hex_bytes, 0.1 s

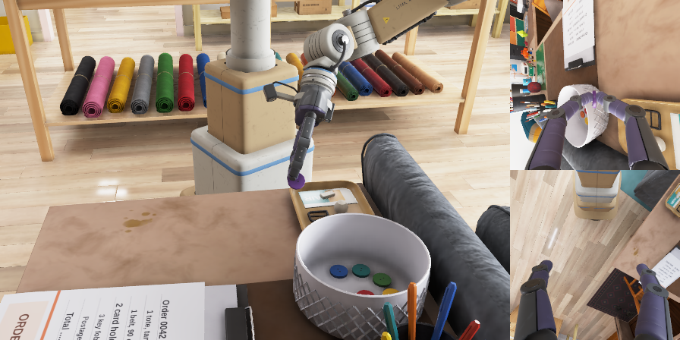R -292 100 1050, 0 100 0, 59 0 -81, 126, tips 0 -74 146, 0 74 147. L 61 408 708, -28 68 -68, -7 69 72, 2, tips 0 9 146, 0 -10 147. Camera 538, 0 49 87, 100 0 0

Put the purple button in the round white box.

80080080080080080000080080080080080080079270D8817A87AD7A5FFF800800800800800800
